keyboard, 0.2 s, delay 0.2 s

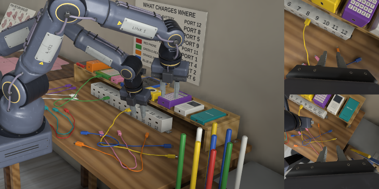R 114 433 1168, 9 94 33, 97 0 -25, 31. L 19 599 1373, 17 93 33, 89 0 -47, 31. Base. Camera 696, 2 35 94, 100 -5 0

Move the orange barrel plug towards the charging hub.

L> d4 f5 s4 q1
